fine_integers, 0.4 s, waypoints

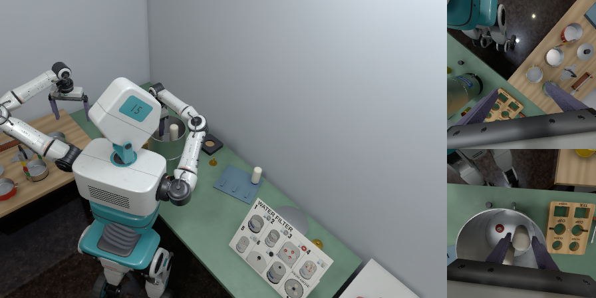R 500 46 276, 0 0 -100, 58 82 0, 56. L 301 386 406, 0 0 -100, -32 95 0, 128. Base. Camera -756 -521 1586, 69 11 -72, 28 -95 11
49968,4615,27624,-9525,-29924,-32,5608,30141,38648,40614,-5172,30974,37,12800,0,0,0

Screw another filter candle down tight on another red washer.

49973,4679,27604,-4090,-31154,-3,5608,30155,38599,40677,-5162,30934,67,12800,-49,-6,3
